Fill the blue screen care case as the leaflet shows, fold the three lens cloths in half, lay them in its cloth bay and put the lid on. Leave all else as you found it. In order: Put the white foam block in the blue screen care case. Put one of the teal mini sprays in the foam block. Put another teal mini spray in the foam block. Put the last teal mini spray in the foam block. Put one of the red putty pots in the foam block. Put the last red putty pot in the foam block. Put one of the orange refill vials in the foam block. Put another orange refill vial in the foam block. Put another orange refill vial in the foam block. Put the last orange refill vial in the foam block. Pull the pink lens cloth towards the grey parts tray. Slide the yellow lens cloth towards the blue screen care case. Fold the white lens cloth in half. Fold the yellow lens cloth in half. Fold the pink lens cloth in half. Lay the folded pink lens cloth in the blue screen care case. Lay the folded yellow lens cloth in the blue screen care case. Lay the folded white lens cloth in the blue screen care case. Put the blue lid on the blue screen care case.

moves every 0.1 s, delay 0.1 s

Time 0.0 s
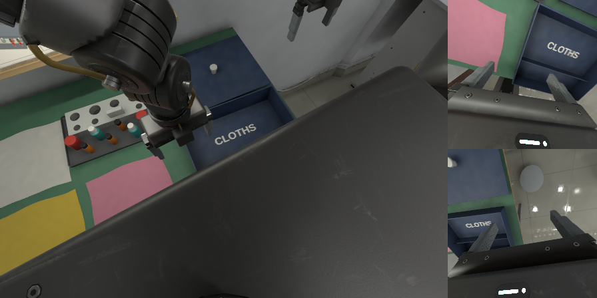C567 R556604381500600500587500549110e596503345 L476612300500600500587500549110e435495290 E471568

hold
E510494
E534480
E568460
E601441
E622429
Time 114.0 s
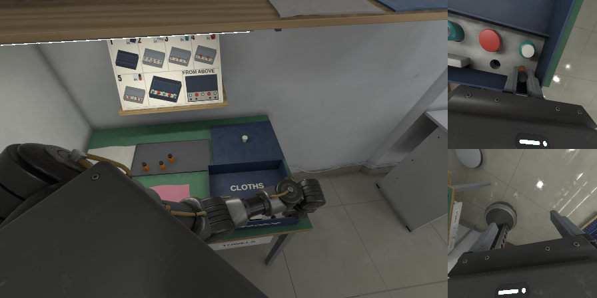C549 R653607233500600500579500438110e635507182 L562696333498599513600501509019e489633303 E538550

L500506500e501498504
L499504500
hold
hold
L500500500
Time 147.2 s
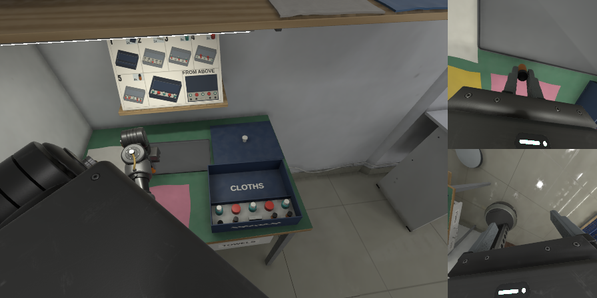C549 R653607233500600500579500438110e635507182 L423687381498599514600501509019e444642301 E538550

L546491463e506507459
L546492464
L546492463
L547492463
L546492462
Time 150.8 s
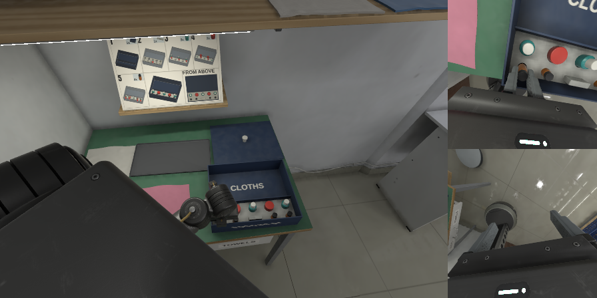C549 R653607233500600500579500438110e635507182 L495692326497599513600501509019e434644274 E538550

L500506500
L500507500
L499508500
L500508500
L500508501
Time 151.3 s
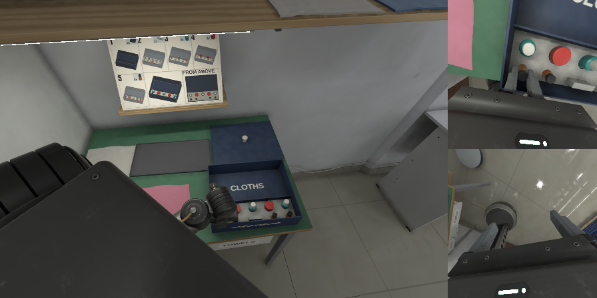C549 R653607233500600500579500438110e635507182 L495696326497599513600501509019e433644275 E538550

L500507501
L500505500
L500503500
hold
hold
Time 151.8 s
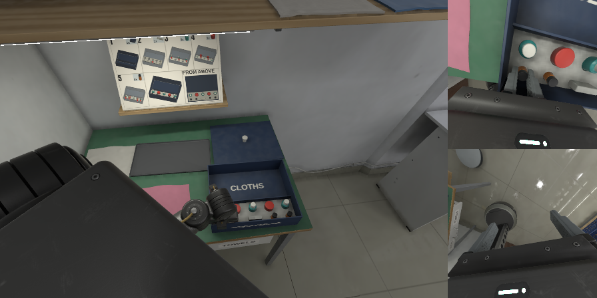C549 R653607233500600500579500438110e635507182 L495698327498599513600501509019e432644276 E538550

hold
L500500500499500500510
L500500500499500500506
hold
hold
hold
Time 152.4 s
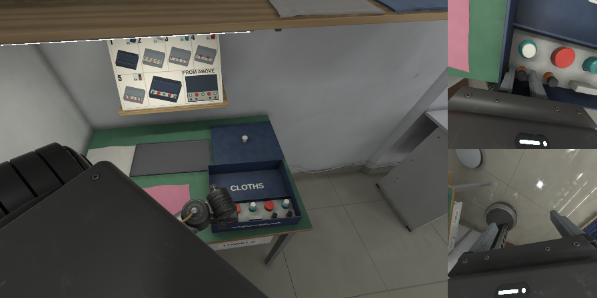C549 R653607233500600500579500438110e635507182 L495698326498599512600501509026e433644275 E538550

hold
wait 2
L500494500
L500487500
L500480500
L500477499
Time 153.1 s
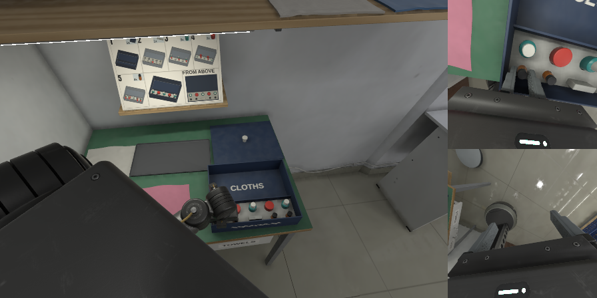C549 R653607233500600500579500438110e635507182 L495695327498599512600501509025e434644274 E538550

L500475500
L498475501500500500510
L494476505
L489478507500500500515
L489483508
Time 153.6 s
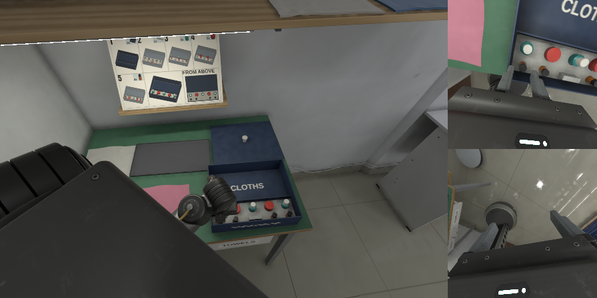C549 R653607233500600500579500438110e635507182 L494684327498599512600501509040e437645271 E538550

L491488506
L495493503
hold
hold
hold
R500500500
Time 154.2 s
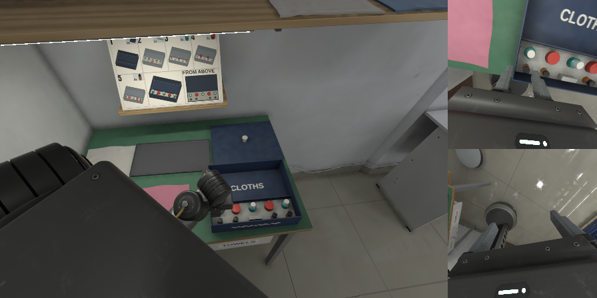C549 R653607233500600500579500438110e635507182 L491679329498599512600501509040e438645270 E538550

R501501500501499500500
R503503499502498499500
R505506498504496498500
R507508497505494497500
R508511497507492497500
R510513497508491496500
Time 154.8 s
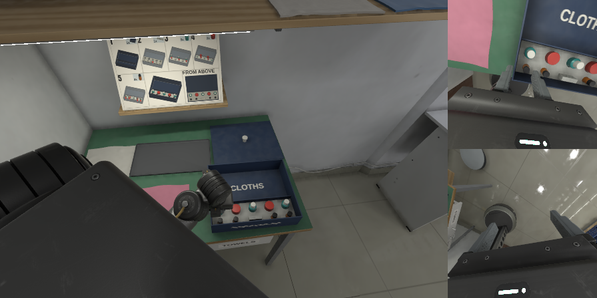C549 R655610232502600505582501443110e635509178 L491680329498599512600501509040e438645270 E538550

R512516497509489494500e504527470
R513518497510488492500e503531467
R514521496511488491500
R513523496511487490500
R513525497511487488500
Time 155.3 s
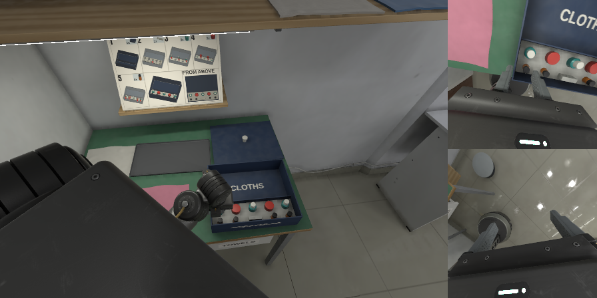C549 R661618231511597522591499459110e636521165 L491680329498599512600501509040e438645270 E538550

R511526498511487485500e494550461
R510528498510488483500e491557460
R508529499509489482500e488561463
R506530498507490482500e485564467
R503532500505491481500e480568470
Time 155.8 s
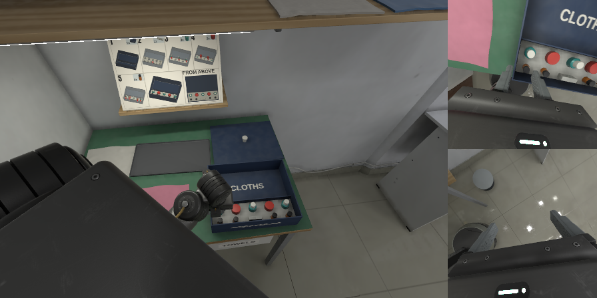C549 R666631230528587540595481477110e633543148 L491680329498599512600501509040e438645270 E538550

R499533501502492481500e476573474
R495533502500494481500e473573482
R491533503498496482500e469573488
R485534504495497484500e466572494
R480534506493498486500e463572500
